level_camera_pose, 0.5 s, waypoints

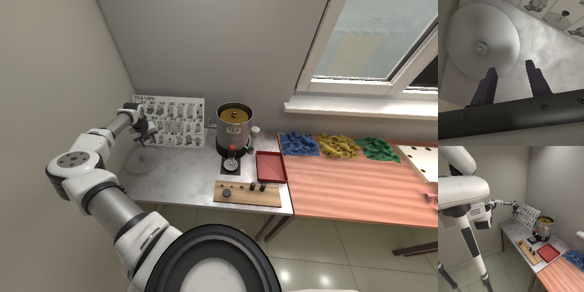R -367 606 565, -8 99 12, 84 0 55, 45. Base. Camera 744, 0 74 67, 100 0 0
R408652391492599512584500555045 B500500500

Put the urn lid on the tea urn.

R390670388491599514582500557045
